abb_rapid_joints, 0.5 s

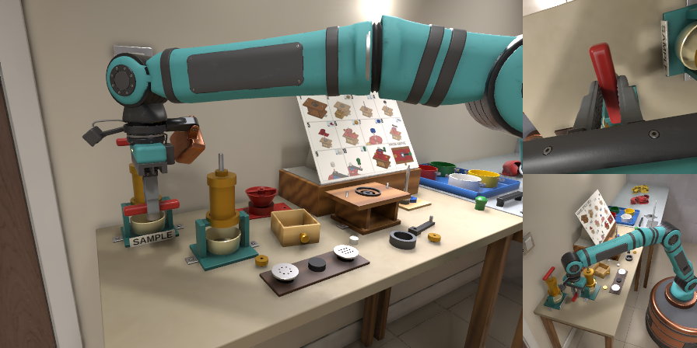R joints -67 26 68 0 85 135, 401 785 131, 0 1 -100, 93 37 1, 19. Camera -158 638 344, 96 -10 -27, -10 -99 1
MoveAbsJ [-66.6,25.8,68.5,-0.2,85.1,135.0], vmax, fine, tool0;
g_MoveTo 18.9;

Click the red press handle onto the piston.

MoveAbsJ [-64.4,23.4,58.9,0.0,97.3,132.1], vmax, fine, tool0;
g_MoveTo 0.3;
